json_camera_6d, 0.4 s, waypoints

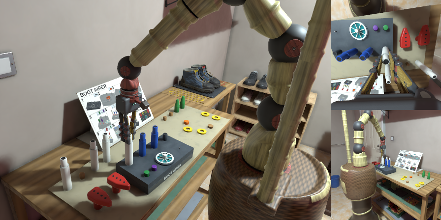R -143 104 978, -7 89 44, -62 31 -72, 21. Camera 741, 6 -89 -45
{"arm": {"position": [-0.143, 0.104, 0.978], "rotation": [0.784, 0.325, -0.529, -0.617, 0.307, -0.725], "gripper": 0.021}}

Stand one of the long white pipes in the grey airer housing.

{"arm": {"position": [-0.143, 0.105, 0.978], "rotation": [0.784, 0.322, -0.530, -0.616, 0.305, -0.727], "gripper": 0.036}}
